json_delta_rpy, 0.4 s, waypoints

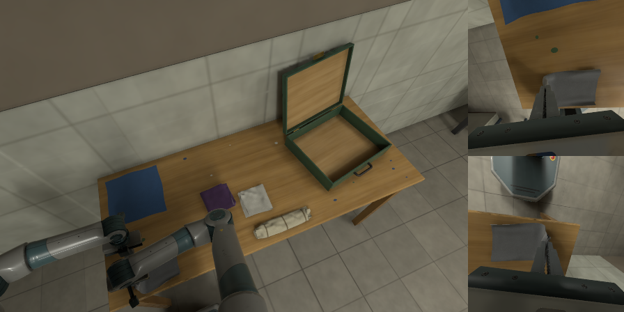R 414 103 97, 9 20 -98, 0 98 20, 6. L 511 100 100, -12 17 -98, -1 -99 -17, 3. Base. Camera 156 -260 1168, 51 -17 -84, -36 -93 -4

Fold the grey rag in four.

{"right": {"position": {"x": -1.0, "y": -52.3, "z": 2.2}, "rotation": {"roll": 10.4, "pitch": -0.3, "yaw": 0.6}}, "left": {"position": {"x": -0.8, "y": -53.7, "z": 2.3}, "rotation": {"roll": 9.0, "pitch": 0.3, "yaw": -0.9}, "grip": 0.03}}
